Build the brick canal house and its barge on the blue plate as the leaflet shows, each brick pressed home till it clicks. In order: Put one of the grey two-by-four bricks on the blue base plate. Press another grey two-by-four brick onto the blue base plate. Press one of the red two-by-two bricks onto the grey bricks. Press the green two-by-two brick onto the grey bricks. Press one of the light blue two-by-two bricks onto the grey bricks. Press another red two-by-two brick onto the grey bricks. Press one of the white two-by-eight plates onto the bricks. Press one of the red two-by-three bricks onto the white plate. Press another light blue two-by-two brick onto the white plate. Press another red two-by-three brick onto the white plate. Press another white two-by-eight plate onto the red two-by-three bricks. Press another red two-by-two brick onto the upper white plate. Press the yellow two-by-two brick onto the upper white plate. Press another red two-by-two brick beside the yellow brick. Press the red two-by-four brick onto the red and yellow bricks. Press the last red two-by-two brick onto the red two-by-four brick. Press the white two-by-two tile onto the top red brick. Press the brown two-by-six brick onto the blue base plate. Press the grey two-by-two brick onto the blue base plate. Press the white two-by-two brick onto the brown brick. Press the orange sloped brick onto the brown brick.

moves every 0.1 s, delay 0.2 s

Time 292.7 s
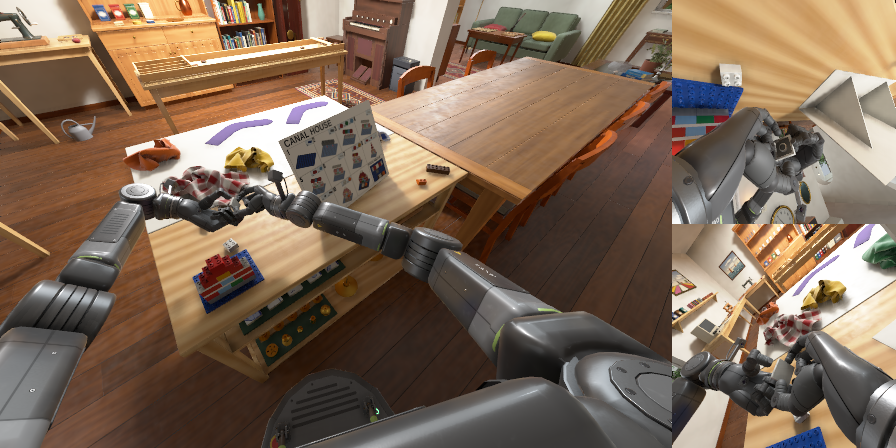C549 R433609366406527478481510598015t517526607i517567608m506545564r490541558l478541553e553594317 L436607366594474522471405511028t516483607i516424608m506457573r490461563l478460558e403584281 E487546

Lm500500501r500500502l501500501
L500499499
L499499498r500499501l501501501
L497500498r500499501
L493501497r500499501
L489501496
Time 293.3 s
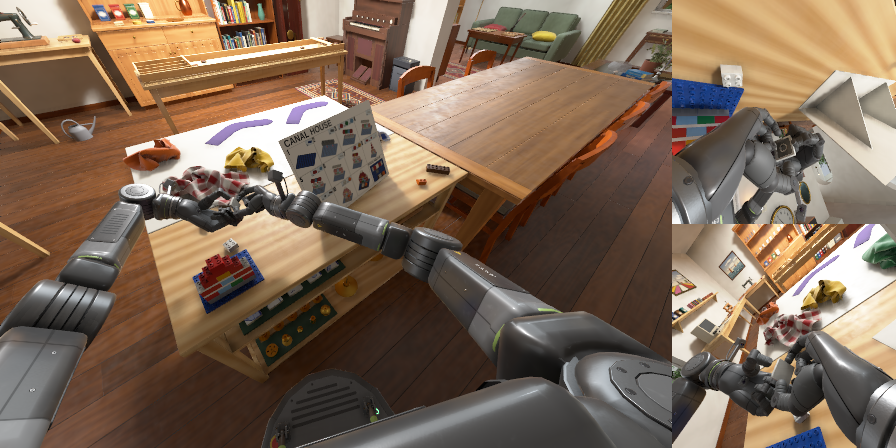C549 R433609366406527478481510598015t517526607i517567608m506545564r490541558l478541553e553594316 L436608366594474522471405511028t516483607i516424608m506457574r490461565l479460559e402584281 E487546

L485502495
L485502495
L488502495
L493501496
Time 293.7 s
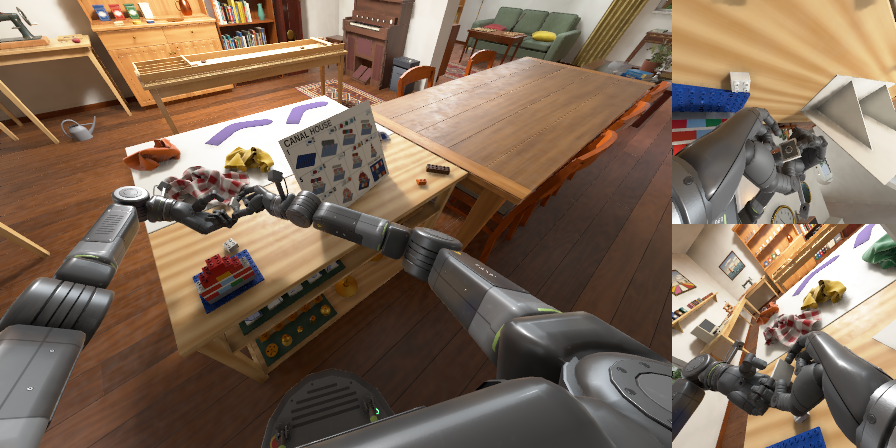C549 R433609366406527478481510598015t517526607i517567608m506545564r490541558l478541553e553594317 L429609364594474523471405511028t516483607i516424608m506457574r490460566l479461560e403582282 E487546

hold
hold
hold
hold
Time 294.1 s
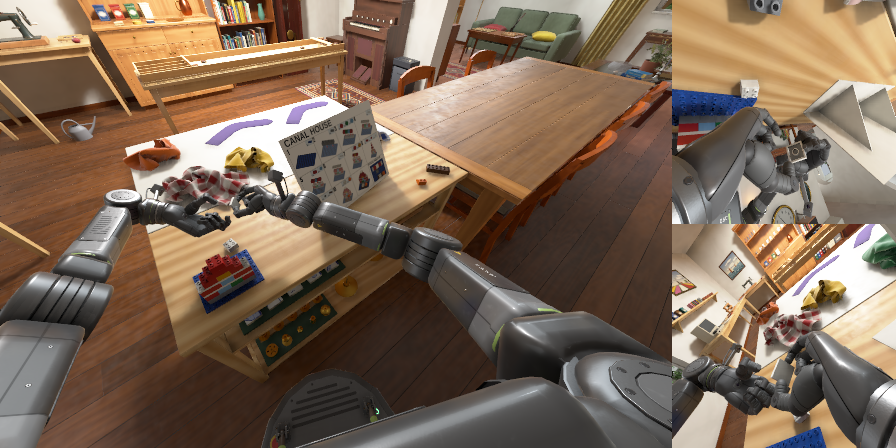C549 R433609366406527478481510598015t517526607i517567608m506545564r490541558l478541553e553594317 L427610364594474522471405511028t516483607i516424608m506457574r490460566l479461560e403581283 E487546

hold
L502499499
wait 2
L502498499
hold
L501498498
R502496499501499498500 L498499494501501502500
R504493498503498495500 L493500489502502504500
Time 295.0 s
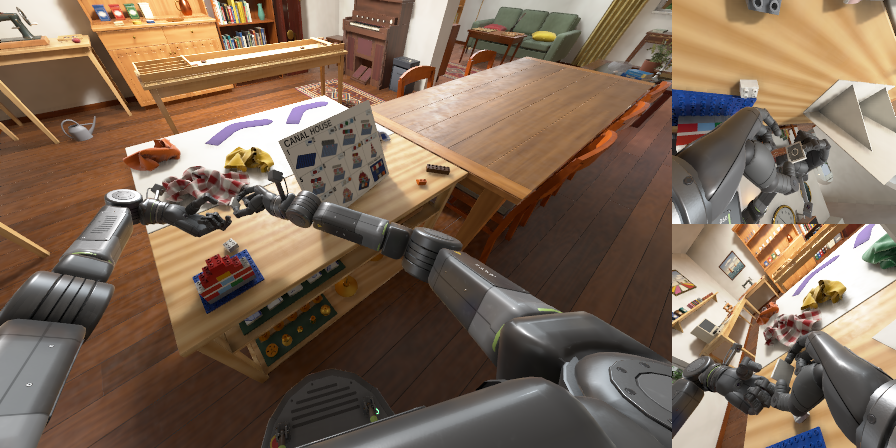C549 R433609366406527478481510598015t517526607i517567608m506545564r490541558l478541553e553594316 L427610364594474522471405511028t516483607i516424608m506457574r490460566l479461560e403581283 E487546

R505489496505497492500 L487501482504503507500
R505487493506496489500e506476513 L483502477505504510500
R504484490507494487500e505471515 L478502472506505511500
R504484488508494486500e504472513 L476502470507506512500
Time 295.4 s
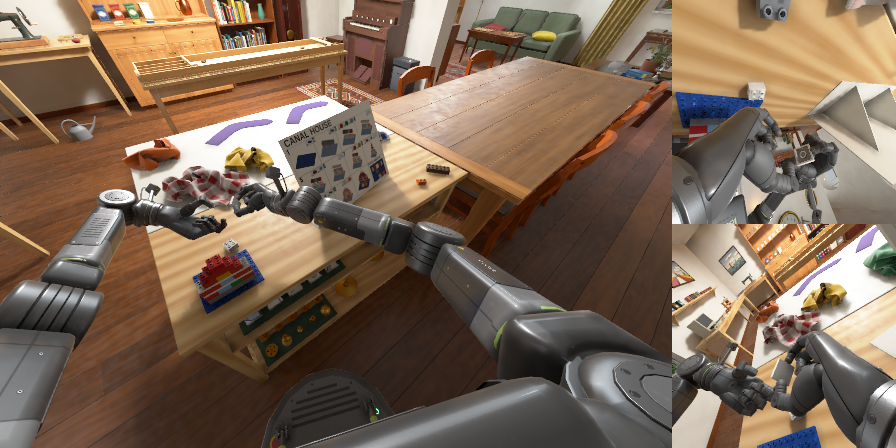C549 R434606365410536477478507597015t517526607i517567608m506545564r490541558l478541553e555588320 L423611358596480518478403508028t516483607i516424608m506457574r490460566l479461560e396583276 E487546

R503486484508494485500e501475511 L475503469507506513500
R503486481508494485500 L475503469507506513500e476493471
R502488479508494485500 L476503469507506513500
R501489478508494485500 L476502469507506513500
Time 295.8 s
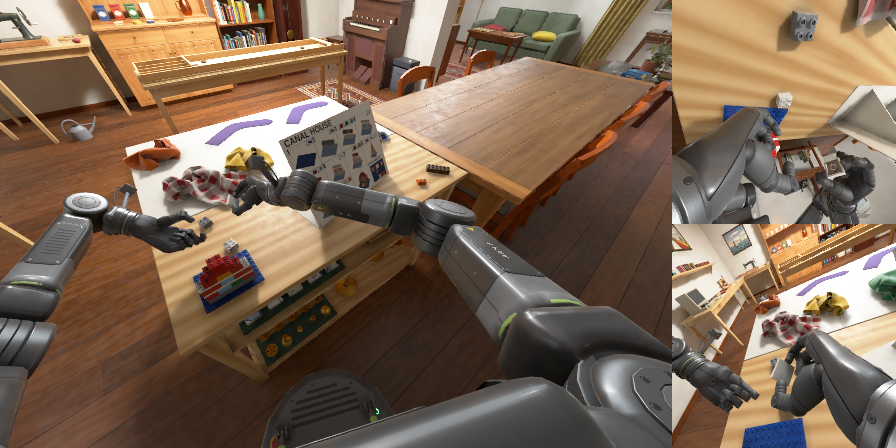C549 R436601359422557475471502596015t517526607i517567608m506545564r490541558l478541553e556578325 L412613346600497509497400499028t516483607i516424608m506457574r490460566l479461560e385582264 E487546

R500491475508493485500 L477502471506506512500
R499492475508493485500 L479502474506505511500
R498493474508494485500 L483501478505504509500
R498495473508494485500 L487501481504504508500
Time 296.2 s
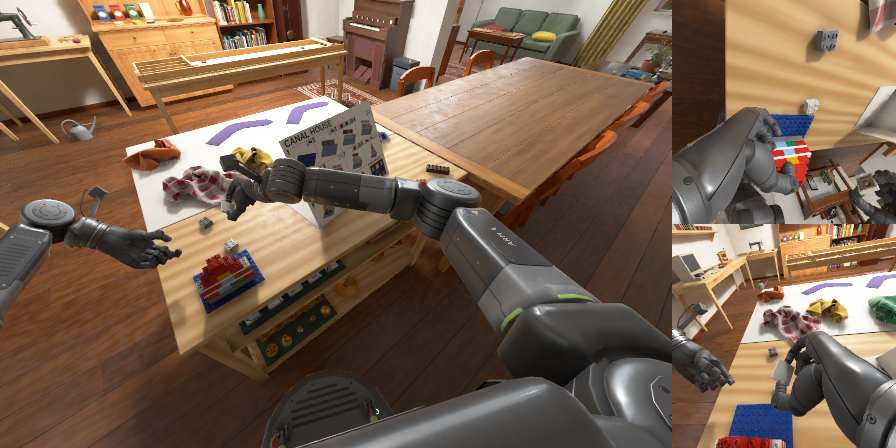C549 R436598350439576477462498593015t517526607i517567608m506545564r490541558l478541553e553568328 L402616334599514501514402489028t516483607i516424608m506457574r490460566l479461560e378580252 E487546

R498497473508494485500 L491500486503503506500
R498499474508494486500 L494500491502502504500
R497501474508494486500 L498500495
R497502476508494485500 L500499498
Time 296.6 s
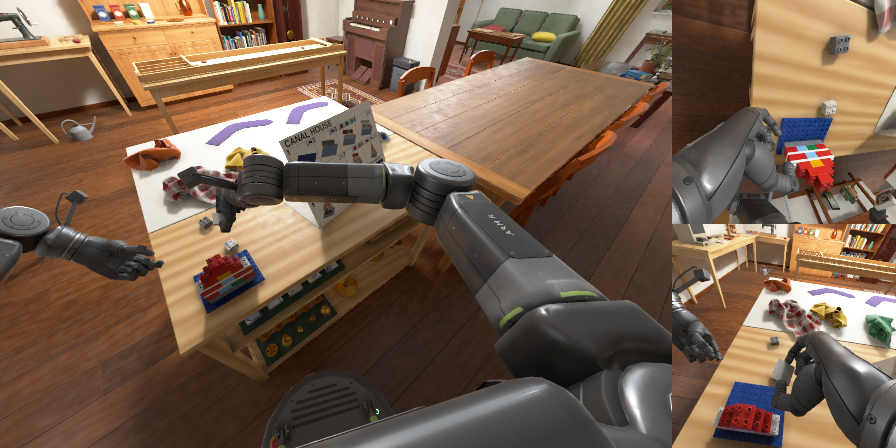C549 R436598338461591483453496588015t517526607i517567608m506545564r490541558l478541553e546560329 L396617326597525497524405482028t516483607i516424608m506457574r490460566l479461560e375578246 E487546

R497504477508494484500
R498506479508494485500
R498508482508494486500
R498509485507495487500
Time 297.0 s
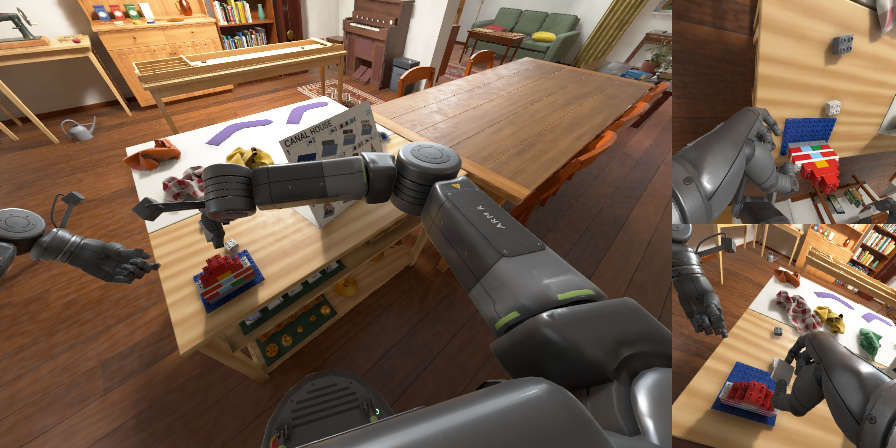C549 R435600330481598491446498584015t517526607i517567608m506545564r490541558l478541553e536553327 L396617326597525497524405482028t516483607i516424608m506457574r490460566l479461560e375578245 E487546

R498511488505496490500
R499513490504497493500e485509494
R500513494e491517496
R501511496e496517498
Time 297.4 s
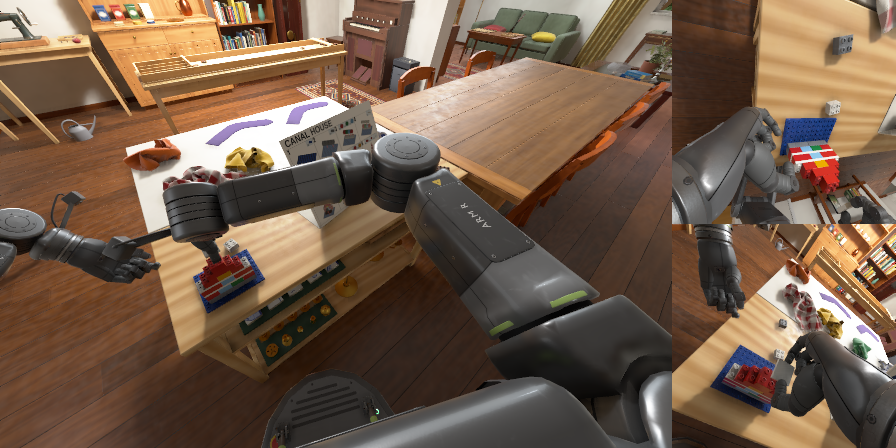C549 R435606324500600500439500579015t517526607i517567608m506545564r490541558l478541553e528552325 L396617326597525497524405482028t516483607i516424608m506457574r490460566l479461560e375578246 E487546

R501506498e498510499
hold
hold
hold
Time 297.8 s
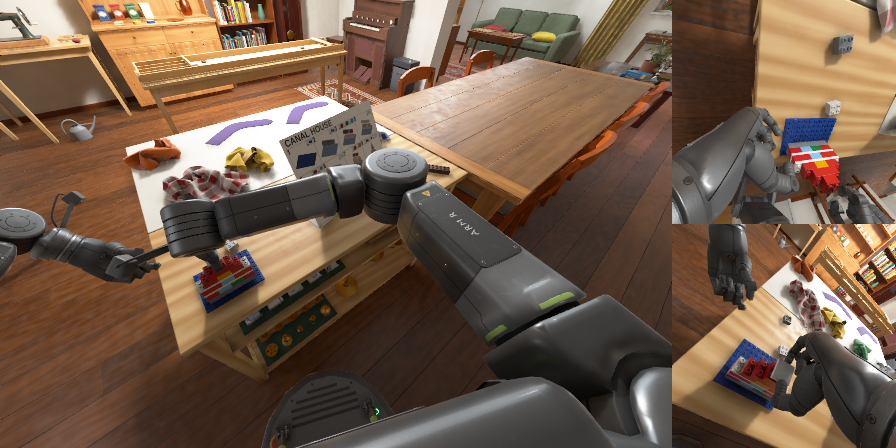C549 R434609323500600500439500579015t517526607i517567608m506545564r490541558l478541553e527556324 L396617326597525497524405482028t516483607i516424608m506457574r490460566l479461560e375578245 E487546

R501500500497501497500
R501500500494502495500
R500501500493503494500
R500502499493503495500
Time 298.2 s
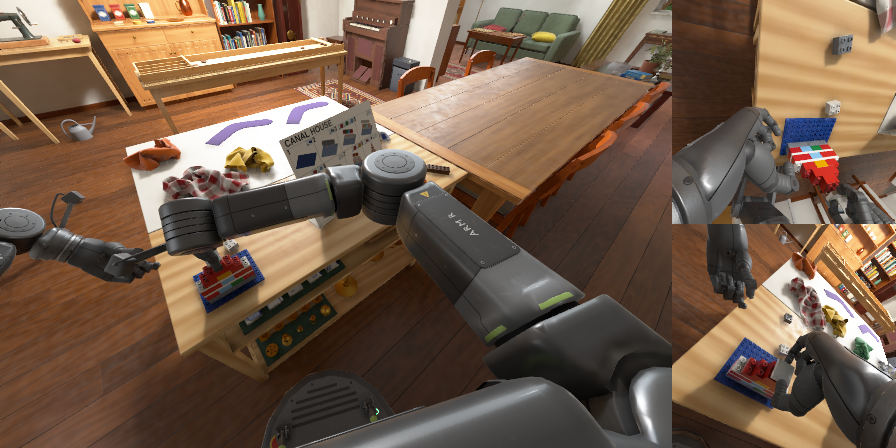C549 R434609323505600494441507580015t517526607i517567608m506545564r490541558l478541553e526556323 L396617326597525497524405482028t516483607i516424608m506457574r490460566l479461560e375578246 E487546

R501502499495502496500
R501501499497501498500
hold
hold
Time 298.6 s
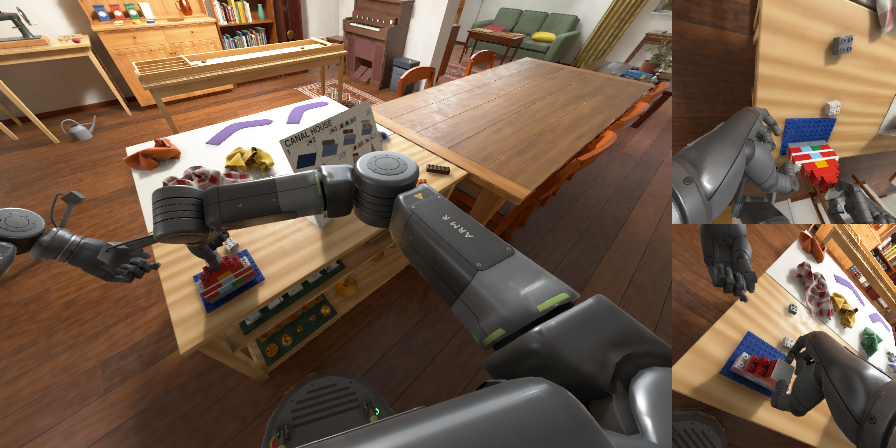C549 R434610323510599488444516581015t517526607i517567608m506545564r490541558l478541553e523556322 L396617326597525497524405482028t516483607i516424608m506457574r490460566l479461560e375578246 E487546

R501499500500500500500
hold
hold
hold
R502499500
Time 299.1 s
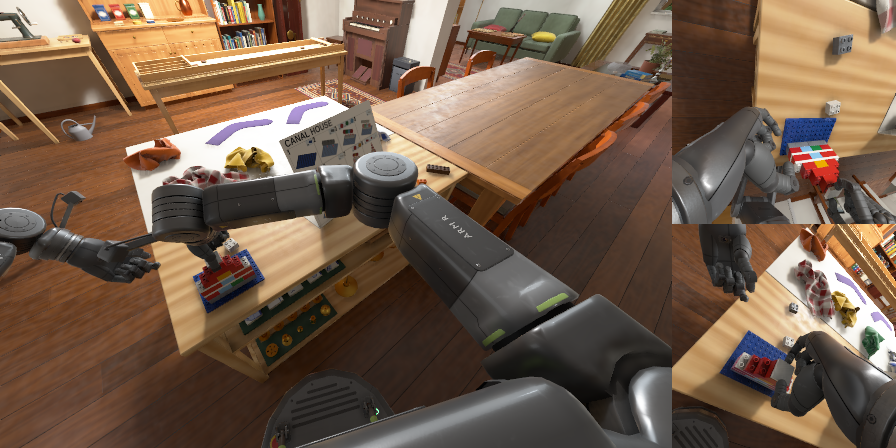C549 R434610323510599487444516581015t517526607i517567608m506545564r490541558l478541553e523556322 L396617326597525497524405482028t516483607i516424608m506457574r490460566l479461560e375578246 E487546

R502500500
hold
R501500499
R502500499
hold
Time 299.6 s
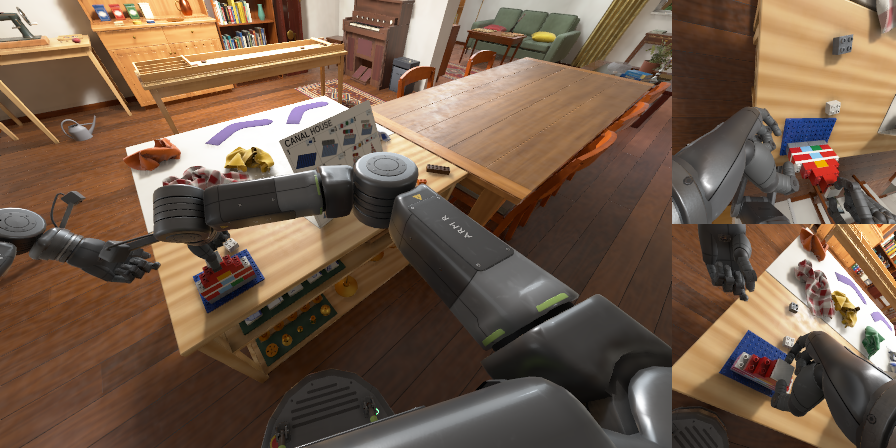C549 R434611323510599487444516581015t517526607i517567608m506545564r490541558l478541553e523556322 L396617326597525497524405482028t516483607i516424608m506457574r490460566l479461560e375578246 E487546

R502500500
R501500501
hold
R500500499
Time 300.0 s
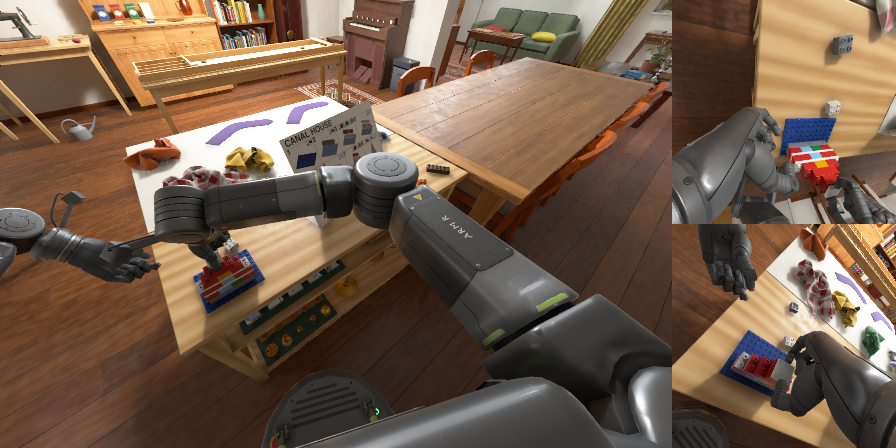C549 R435611323510599487444516581015t517526607i517567608m506545564r490541558l478541553e523557322 L396617326597525497524405482028t516483607i516424608m506457574r490460566l479461560e375578246 E487546

hold
R501500499
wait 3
Rt500501499i501498499
Rt499500500i500499500
Rt500499500i500501500
R502499499t500498500i500502500
Rt500497500i500503500
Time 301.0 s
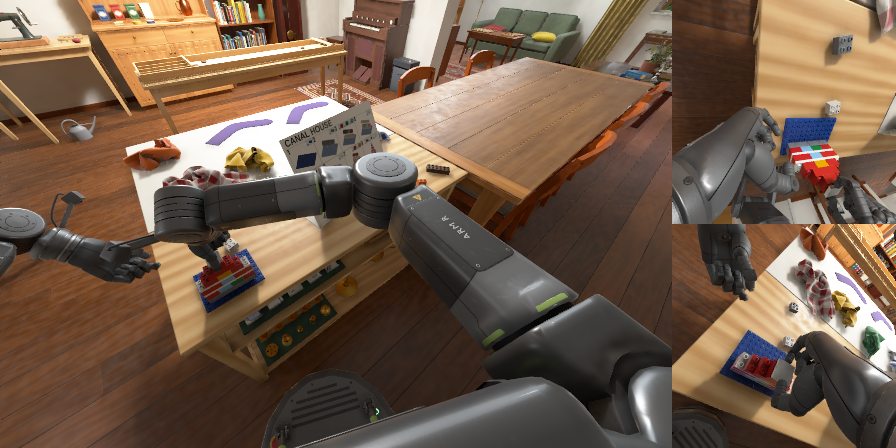C549 R434611323510599487444516581016t516525607i517568608m506545564r490541558l478541553e523557322 L396617326597525497524405482028t516483607i516424608m506457574r490460566l479461560e375578246 E487546

Rt500497500i500503500
Rt499494500i499507500m500499504r500500502l500499502
Rm500500506r500499504l500499504
Rt500497500m500499507
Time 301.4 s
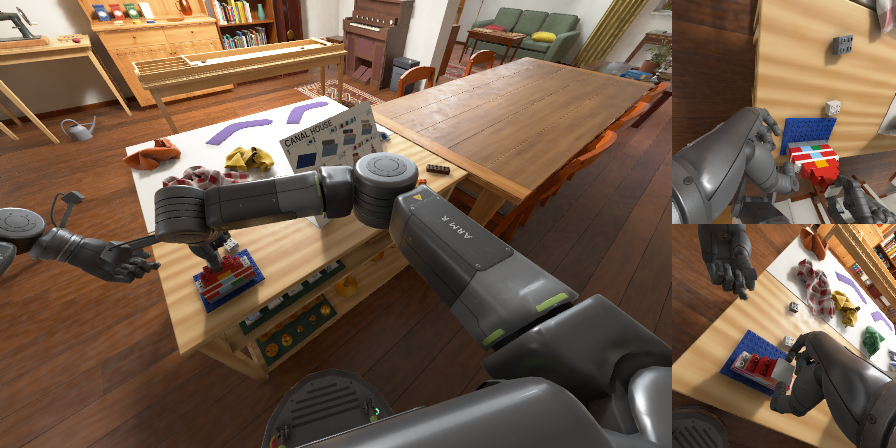C549 R435611323510599487444516581024t516520606i517574608m506544567r490541559l478541554e523557322 L396617326597525497524405482028t516483607i516424608m506457574r490460566l479461560e375578246 E487546

Ri500501499m500500505l500500503
Rm500500503r500500502
Rm500500502r500500502l500500502
R501497499r500500502
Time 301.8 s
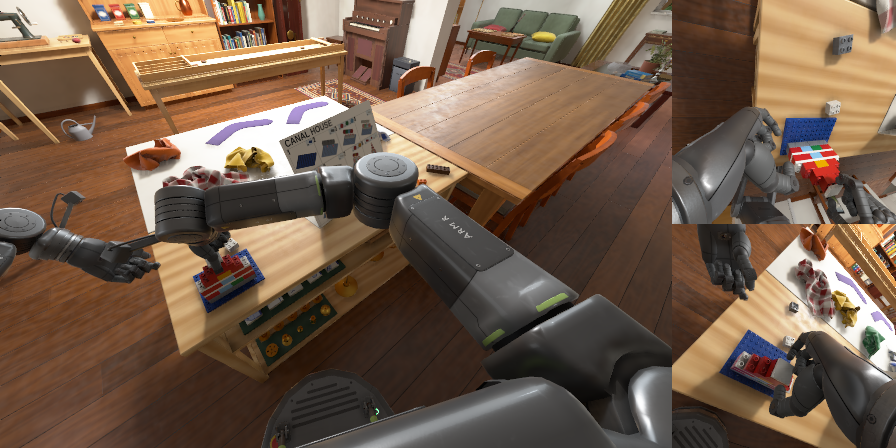C549 R435611323510599487444516581027t516518607i516576607m506544573r490540563l478540557e523557322 L396617326597525497524405482028t516483607i516424608m506457574r490460566l479461560e375578246 E487546

R501496499r500500502l501500501
R501493499501500501500r500500502
R501489499503500502500r500500502l501499501
R502485499506500504500
R502484498508500506500
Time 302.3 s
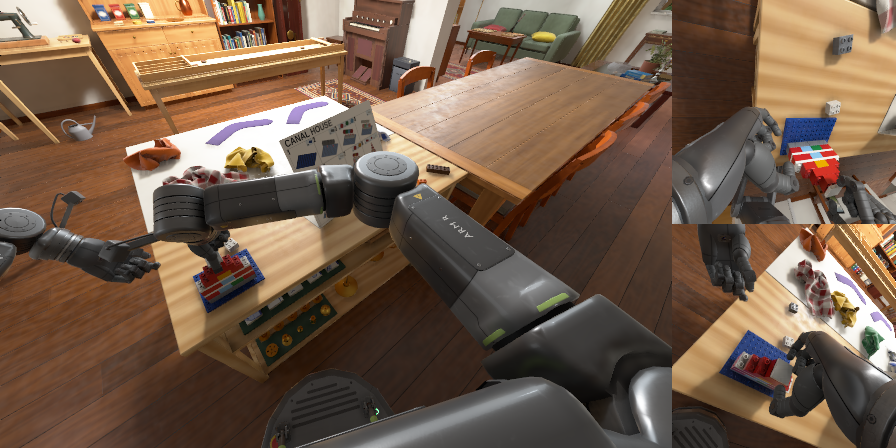C549 R435609323509599488443515581027t516518607i516576607m506544574r490540565l478540559e524555323 L396617326597525497524405482028t516483607i516424608m506457574r490460566l479461560e375578246 E487546

R502486497507500506500
R502490498505500504500
R502494499503500503500
hold
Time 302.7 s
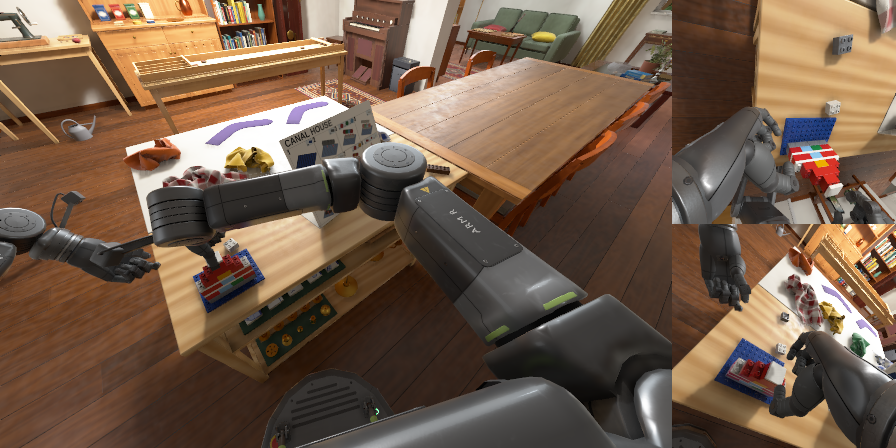C549 R435604323502600498443502582027t516518607i516576607m506544574r490540566l479539560e526552324 L396617326597525497524405482028t516483607i516424608m506457574r490460566l479461560e375578246 E487546

hold
hold
Rt500499501i500501502m500500501
Rt501495508i500507511m500501512
Rt501486516i502518517m499514535
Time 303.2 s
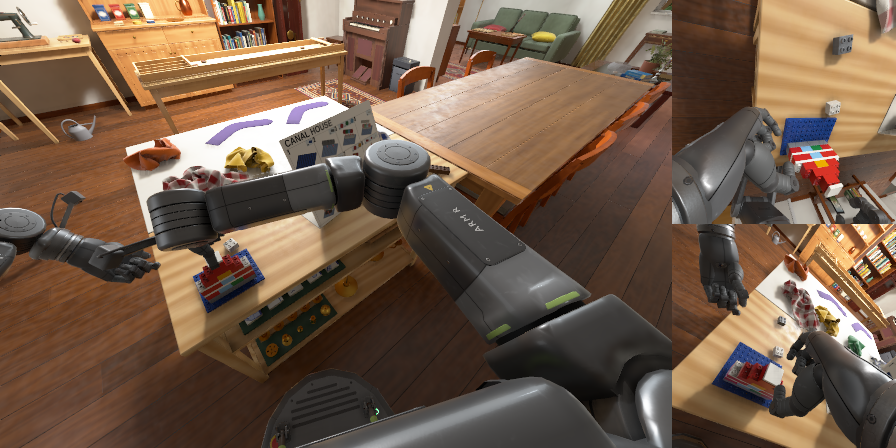C549 R435603323500600500443500582027t516518607i516577608m506544574r490540566l479539560e526552324 L396617326597525497524405482028t516483607i516424608m506457574r490460566l479461560e375578246 E487546

Rt501477515i504523513m499537546
Rt498476508i507519505m501557536
Rt500484501m501547516
Rt498493499i503504500m501528502
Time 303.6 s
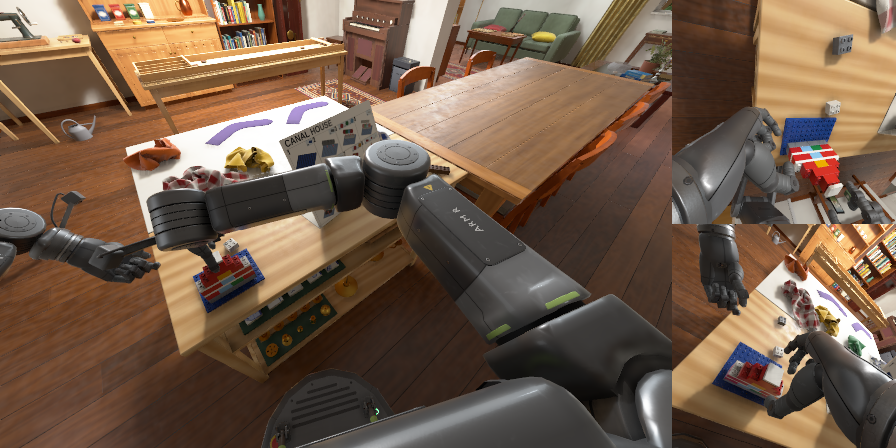C549 R435603323500600500443500582080t517495624i520602625m505578623r490540566l479539560e526552324 L396617326597525497524405482028t516483607i516424608m506457574r490460566l479461560e375578246 E487546

hold
hold
R503499496t500505501i500496501m500494500
R505500493500499500500t500511501i501491500m500488500
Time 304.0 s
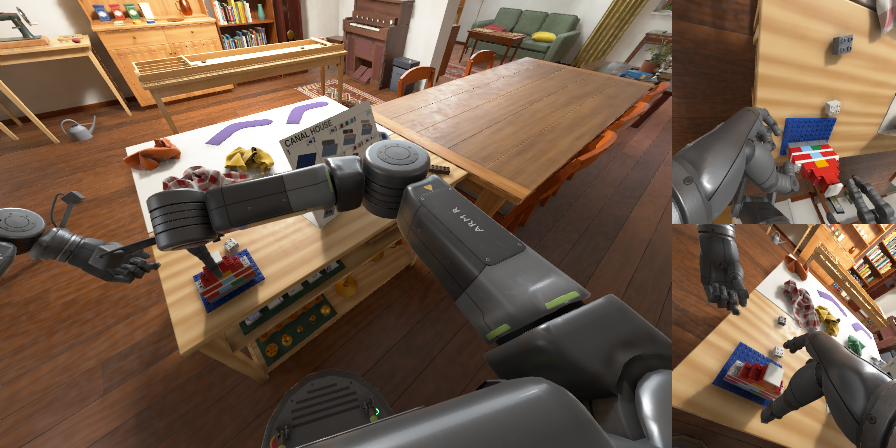C549 R435603323500600500443500582096t515488623i523604625m506606625r490540566l479539560e526552324 L396617326597525497524405482028t516483607i516424608m506457574r490460566l479461560e375578246 E487546

R507500492t500508501i501490500m500488500
R507500492500498500500t500506500m500495500
R507500492t500504500m500497500
R507500492500499500500t500505501m500498500
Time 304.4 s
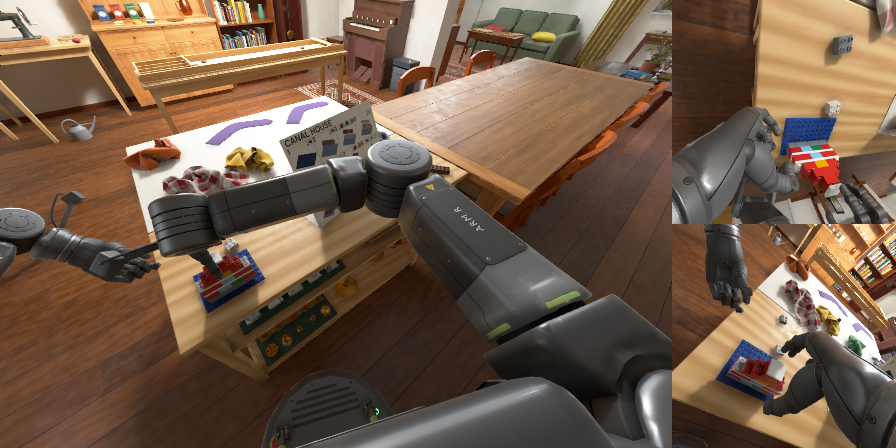C549 R437604320500600500441500581080t515498624i524593625m506594625r490540566l479539560e528552324 L396617326597525497524405482028t516483607i516424608m506457574r490460566l479461560e375578246 E487546

R506500492500499500500t500512501i499495501m500493500r500500498l500500498
R506500491500498500500t500501500i499500500m501500500r500500501l501500500
R506500491i500501500r500500501l500500501
R506500492500499500500m500503500r500500501l500500501
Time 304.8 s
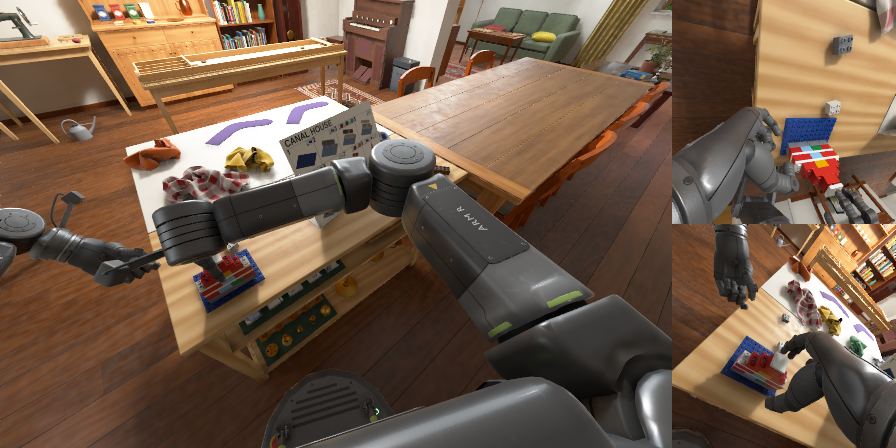C549 R439604316500600500439500580070t515505625i523591626m506590625r490540566l479539559e529552325 L396617326597525497524405482028t516483607i516424608m506457574r490460566l479461560e375578246 E487546

R505502495
R503504498
R501508500499500499500
R501512500497500497500e496510498
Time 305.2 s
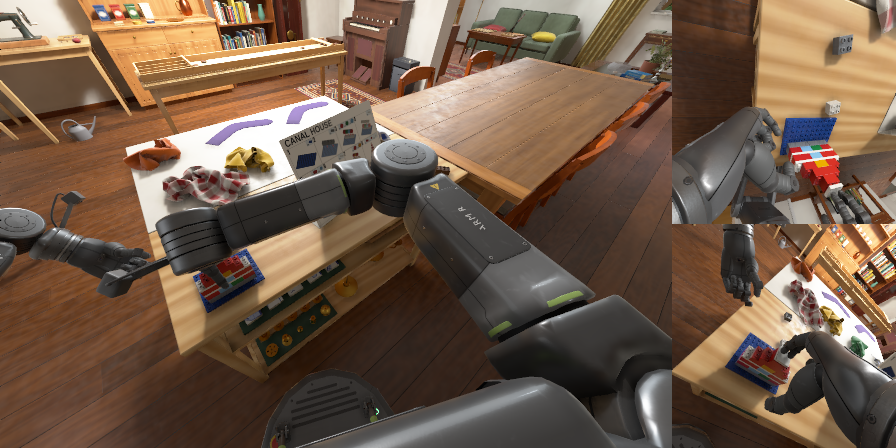C549 R440605315500600500439500579075t515502625i524592626m506592625r490540566l478539560e530553325 L396617326597525497524405482028t516483607i516424608m506457574r490460566l479461560e375578246 E487546

R501513499496500497500
R502515499496500496500
R502516499496500496500
R502518499m501502502
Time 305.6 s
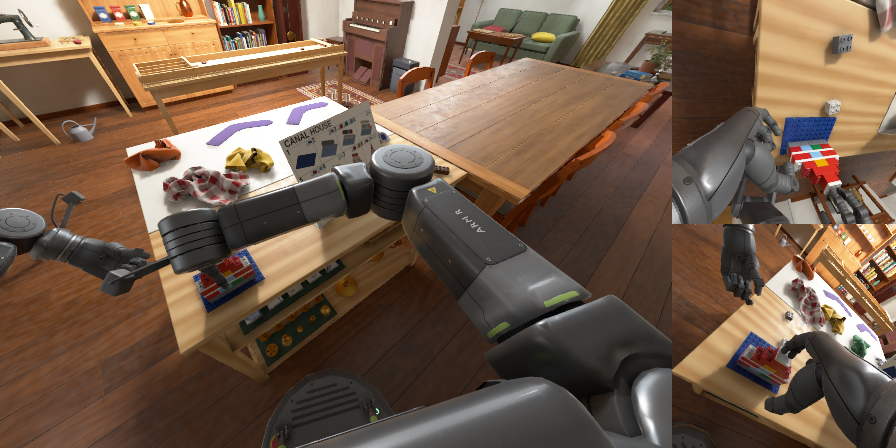C549 R439606316500600499439501579075t515502625i523592625m506592624r490540566l478539560e528555326 L395617326597525497524405482028t516483607i516424608m506457574r490460566l479461560e374578247 E487546

hold
R503516499
R503509498497499497500
R504502498499499498500
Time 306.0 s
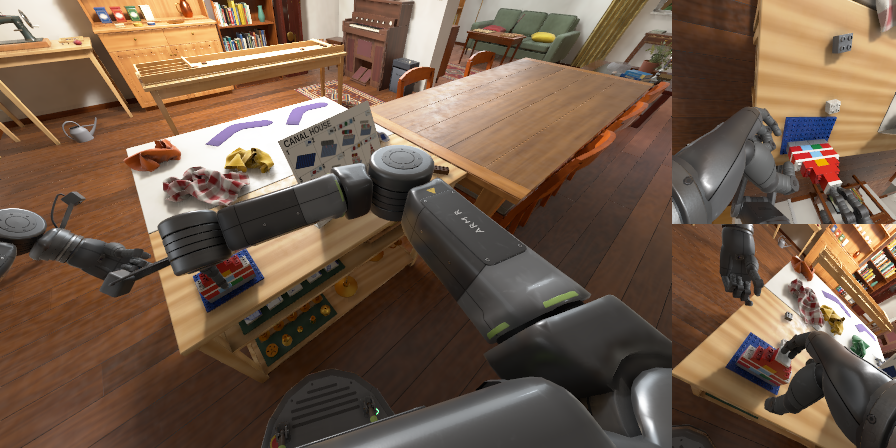C549 R439606316500600500439500580075t515502625i523592625m506592624r490540566l478539560e528555326 L395617326597525497524405482028t516483607i516424608m506457574r490460566l479461560e374578247 E487546

R502494499499500499500m501502502
R501489500
R501489500499500500500m501500500
Rm500499499
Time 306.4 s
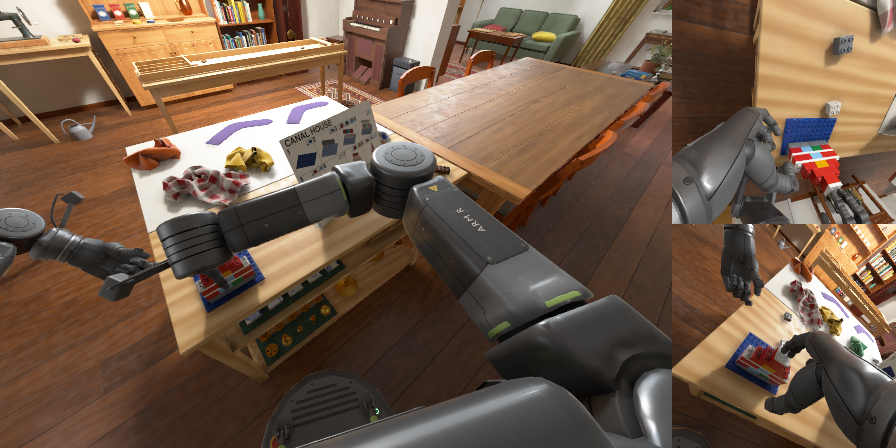C549 R440604315500600500439500579076t515502625i524593626m507594626r490540566l478539560e530553325 L396617326597525497524405482028t516483607i516424608m506457574r490460566l479461560e375578246 E487546

Rm499498499
hold
R501498500 L501497499
R501492499 L501489499
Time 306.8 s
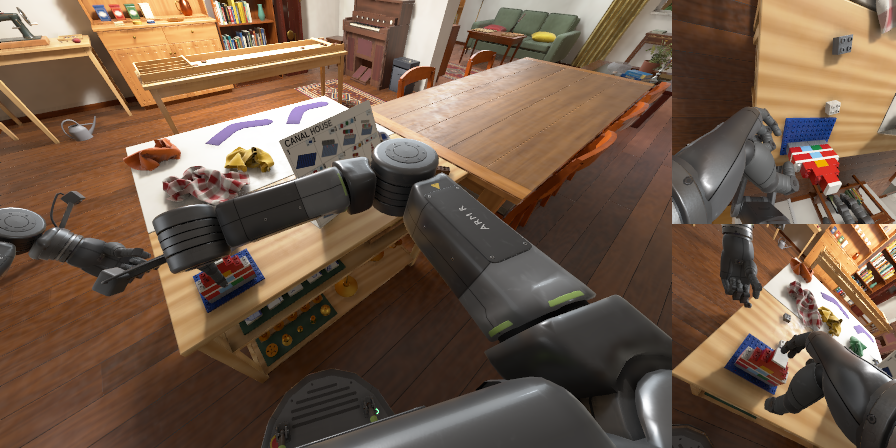C549 R440603315500600500439500579076t515502625i524593626m506592625r490540566l478539560e530552325 L396617326597525497524405482028t516483607i516424608m506457574r490460566l479461560e375578246 E487546

R501486499 L501479499
R501485499 L501466499
R501488499 L501456499
R501492499 L501450500
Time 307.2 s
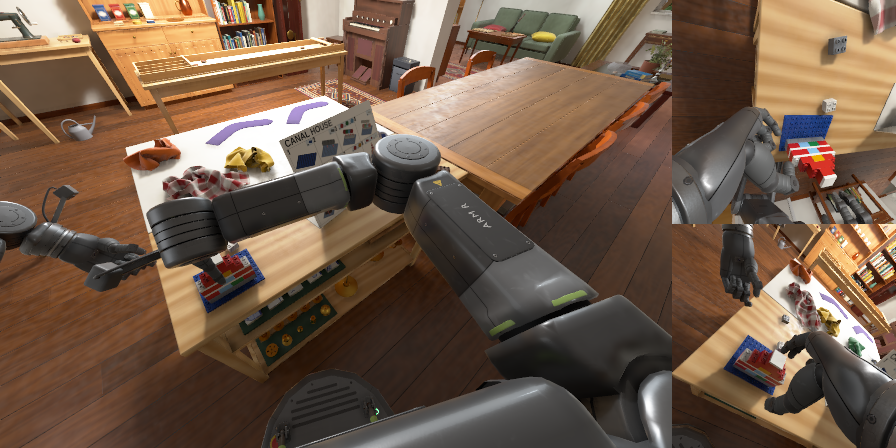C549 R440598315500600500439500579076t515502625i524593626m506592625r490540566l478539560e530550325 L396607326597525497524405482028t516483607i516424608m506457574r490460566l479461560e374575245 E487546

R501495499 L502449500
L502448499
L501449499e498481507
L501448499
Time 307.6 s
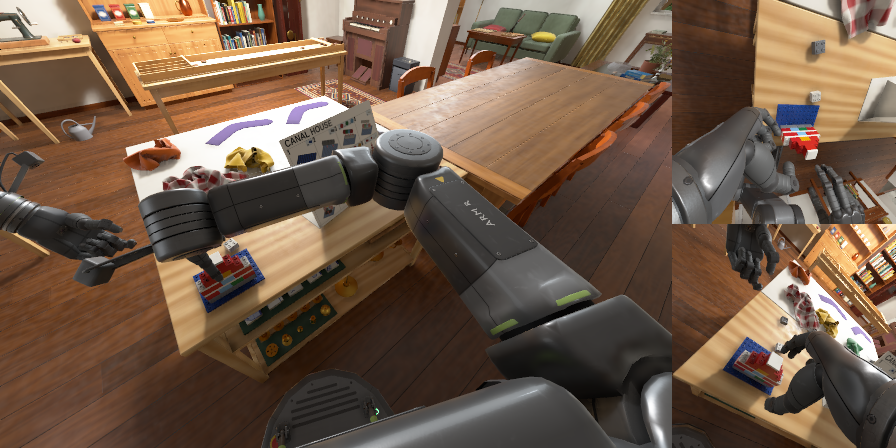C549 R440597315500600500439500579076t515502625i524593626m506592625r490540566l478539560e530549325 L396588326597525497525405482028t516483607i516424608m506457574r490460566l479461560e372569247 E487546

L501449499
L502452499e500477510
L502457500e500474507
L501467499e500478504
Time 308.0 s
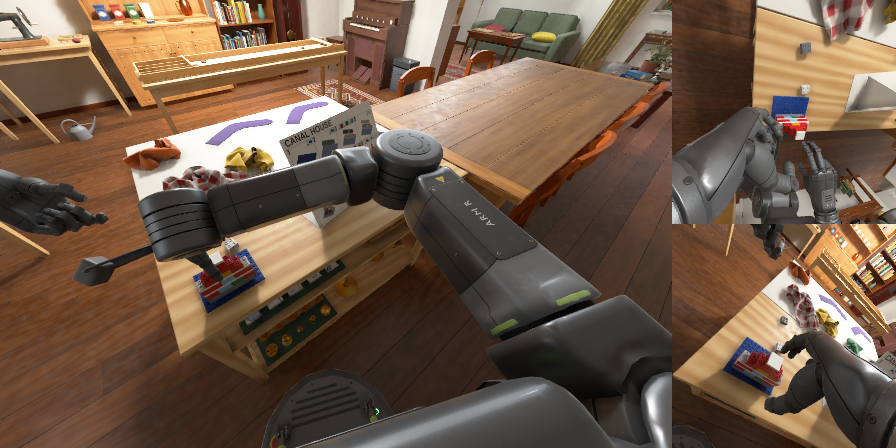C549 R440597315500600500439500579076t515502625i524593626m506592625r490540566l478539560e530549325 L396567326597525497525405482028t516483607i516424608m506457574r490460566l479461560e372560251 E487546

L501477499e500483502
L501488499
hold
hold
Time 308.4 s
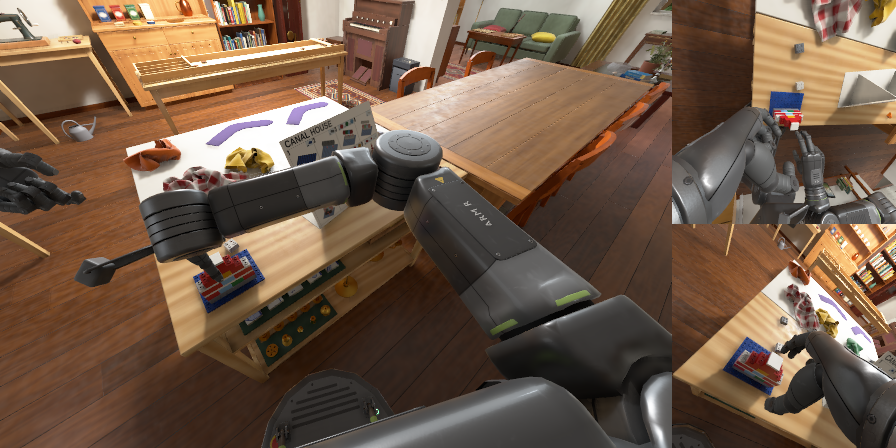C549 R440597315500600500439500579076t515502625i524593626m506592625r490540566l478539560e529549325 L395557326597525497524405482028t516483607i516424608m506457574r490460566l479461560e372552252 E487546

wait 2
L502498499
B504497497
B510491491
B517485483
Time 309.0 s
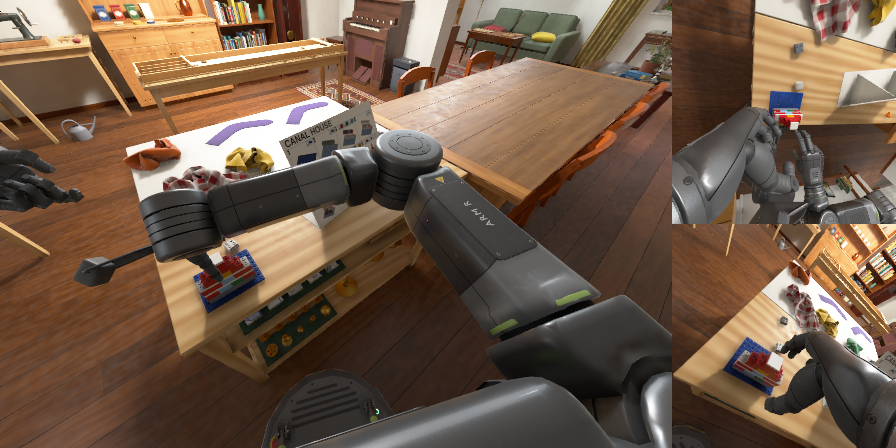C549 R440597315500600500439500579076t515502625i524593626m506592625r490540566l478539560e530549326 L396557326597525497524405482028t516483607i516424608m506457574r490460566l479461560e372552253 E487546

R504500504 B524478476
B531472471
L502500503 B537467466
B541464461
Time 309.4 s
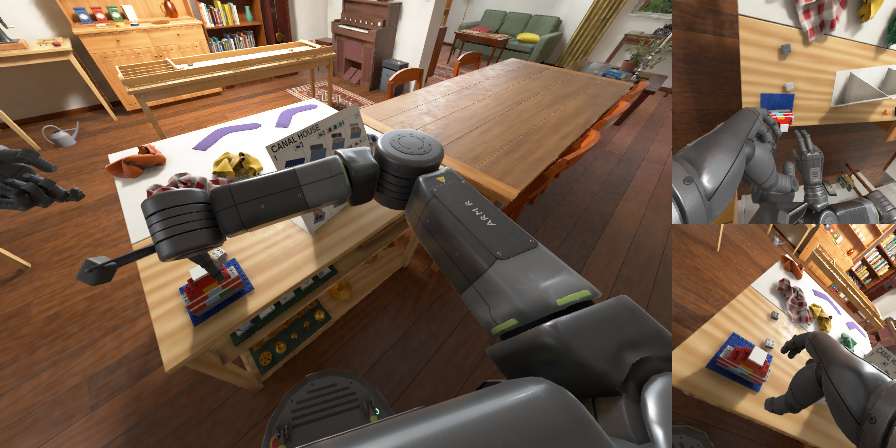C549 R441597316500600501439500579076t515502625i524593626m506592625r490540566l478539560e534549329 L396557326597525497524405482028t516483607i516424608m506457574r490460566l479461560e375552258 E487546

B544460456
B547457454
B549454452
B550454452
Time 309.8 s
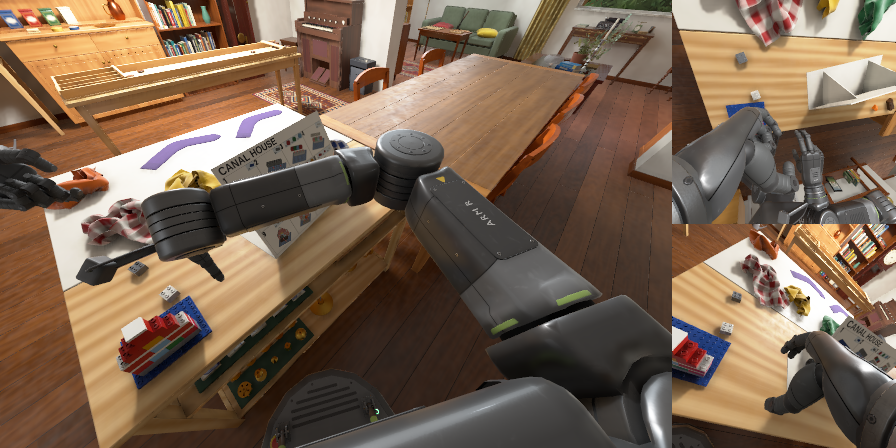C549 R441597315500600500439500579076t515502625i524593626m506592625r490540566l478539560e534549329 L396557326597525497524405482028t516483607i516424608m506457574r490460566l479461560e375552259 E487546

B550453451
B550454451
B547456454
B545459456
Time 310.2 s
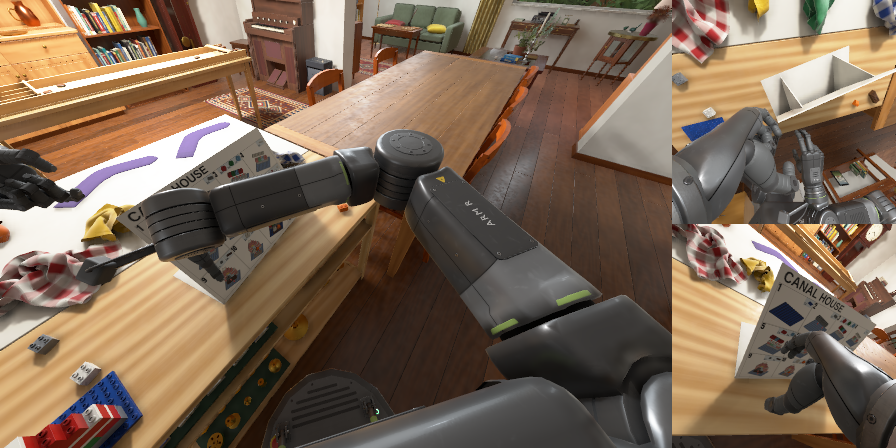C549 R440597315500600500439500579076t515502625i524593626m506592625r490540566l478539560e530549325 L396557326597525497524405482028t516483607i516424608m506457574r490460566l479461560e372552252 E487546

B540463461
B536467465
B531472470
B525478476
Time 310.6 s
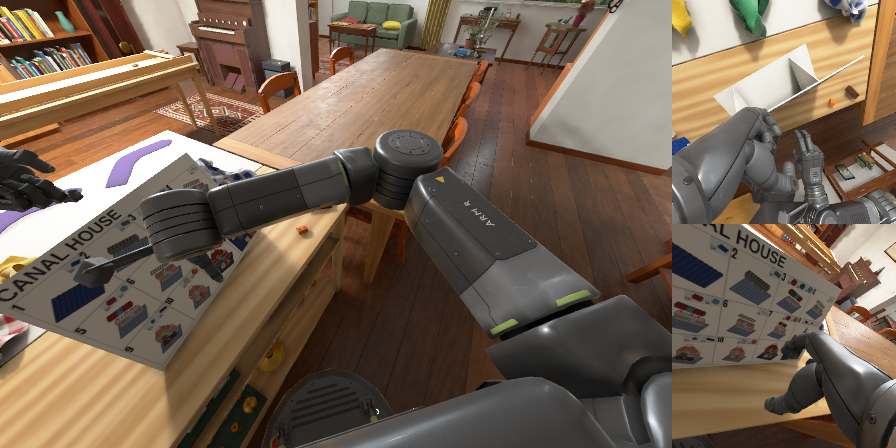C549 R440597314500600500439500579076t515502625i524593626m506592625r490540566l478539560e532549326 L396557325597525497524405482028t516483607i516424608m506457574r490460566l479461560e373552255 E487546

B518484483
B511491490
hold
hold
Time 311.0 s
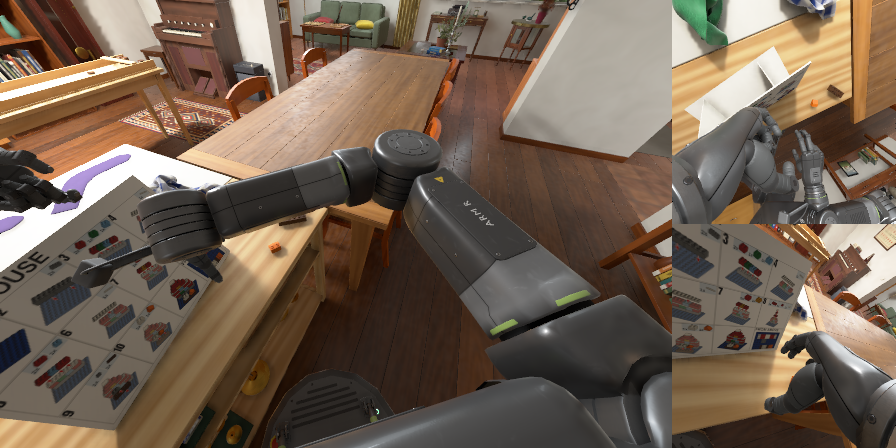C549 R440597314500600500439500579076t515502625i524593626m506592625r490540566l478539560e529549324 L395557325597525497524405482028t516483607i516424608m506457574r490460566l479461560e371552251 E487546

hold
hold
hold
hold
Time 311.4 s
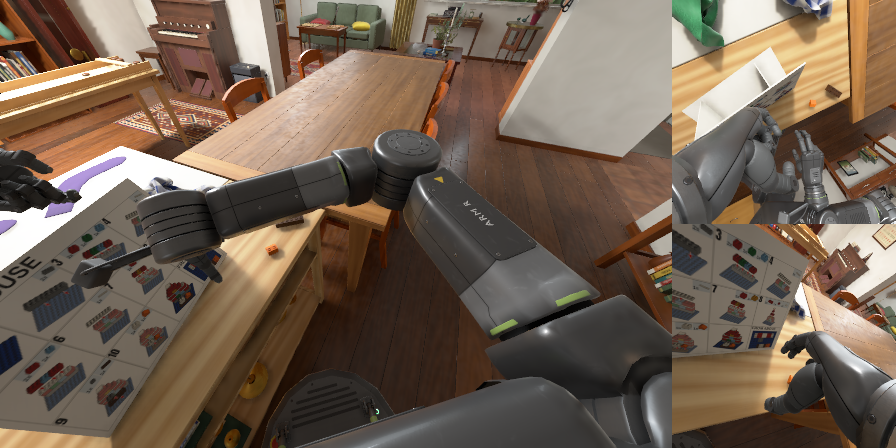C549 R440597315500600500439500579076t515502625i524593626m506592625r490540566l478539560e530549326 L395557326597525497524405482028t516483607i516424608m506457574r490460566l479461560e372552253 E487546

hold
hold
hold
Lt500500501i500499502m500500501
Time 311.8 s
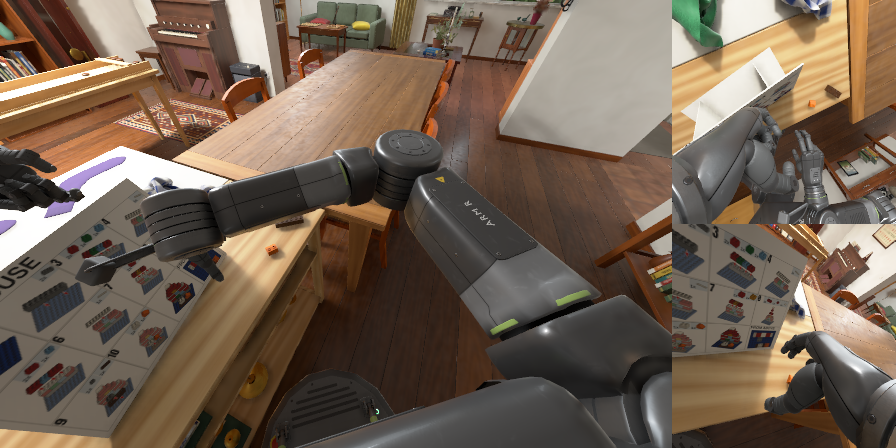C549 R440597315500600500439500579076t515502625i524593626m506592625r490540566l478539560e530549325 L396557326597525497524405482028t516483607i516424608m506457574r490460566l479461560e372552252 E487546

R502499500 L502499500t501505509i500492511m499499514
Lt502515515i502481516m499488534
Lt501523514i506476512m499458546
Lt498523507i506484506m501445534
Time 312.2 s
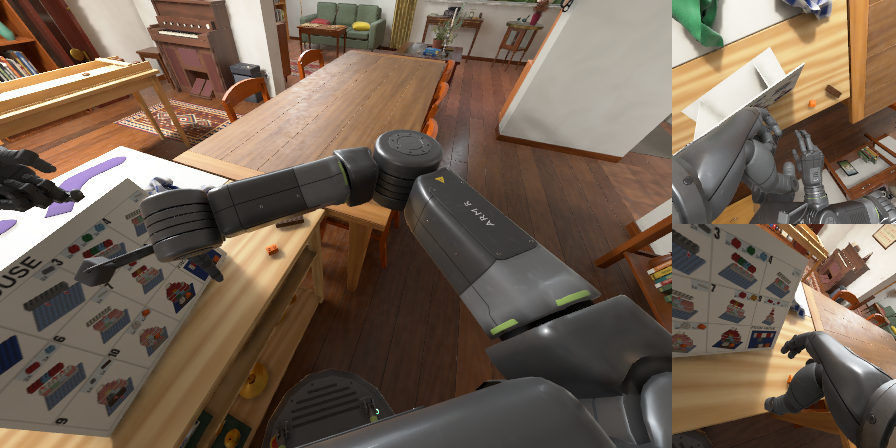C549 R440597315500600500439500579076t515502625i524593626m506592625r490540566l478539560e530549325 L396557326597525497524405482040t517489616i516413620m505456591r490460566l479461560e372552252 E487546

Lt500514501i505494501m501456514
Lt498506500i503497500m501475502
Lm501488500
hold
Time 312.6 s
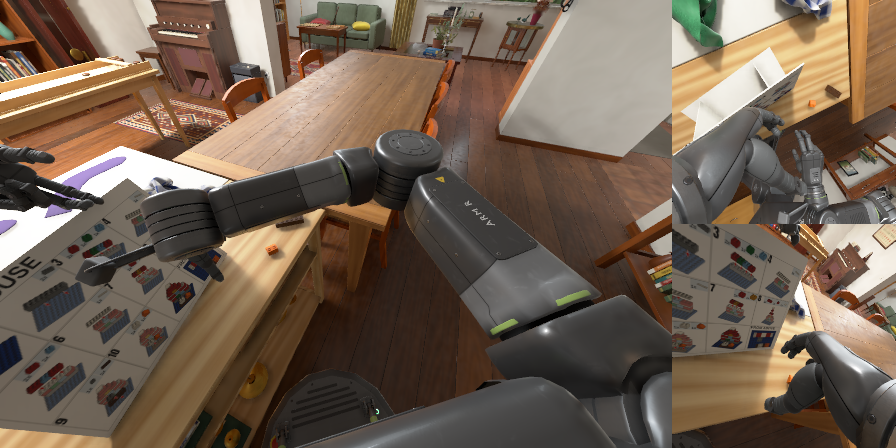C549 R440597315500600500439500579076t515502625i524593626m506592625r490540566l478539560e530549325 L396557326597525497524405482096t517511623i523397625m506402625r490460566l479461560e372552252 E487546

Lt499501500
Lt500501500
R503499500 L502499500t500491502i500503501m500503500
R511498504500501500500 L507503504500502503500t500488502i500508501m500509500
